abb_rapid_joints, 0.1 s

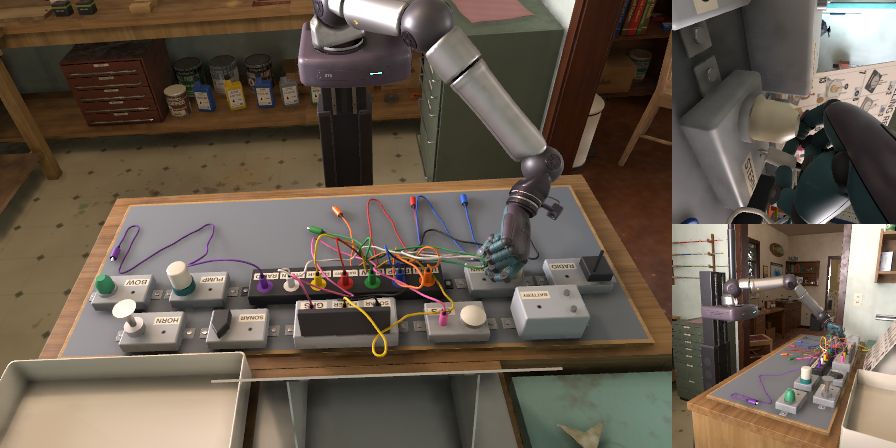R joints -30 82 22 52 84 -70 -116, 666 263 961, 14 -75 -64, 99 15 3, 1, tips 17 37 105, 19 60 107, 6 45 62, -10 43 56, -22 42 51. Torso joints 862. Base. Camera 1318 32 1708, -73 -5 -68, 0 100 -6
MoveAbsJ [-30.2,82.0,22.1,51.6,84.1,-70.5,-116.5], vmax, fine, tool0;
g_MoveTo 0.6;
Set_thumb [17.2,36.7,105.4];
Set_index [19.0,59.7,106.9];
Set_middle [6.4,44.7,62.3];
Set_ring [-10.2,43.4,55.6];
Set_little [-21.9,41.5,50.7];
Set_torso [862.2];
Set_base [0.0,0.0,0.0];

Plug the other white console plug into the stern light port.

MoveAbsJ [-26.0,70.8,23.8,68.6,81.9,-66.0,-102.7], vmax, fine, tool0;
g_MoveTo 0.0;
Set_thumb [20.1,50.7,97.9];
Set_index [21.0,45.7,99.8];
Set_middle [6.4,44.8,62.2];
Set_ring [-10.4,43.7,55.3];
Set_little [-21.4,41.5,50.7];
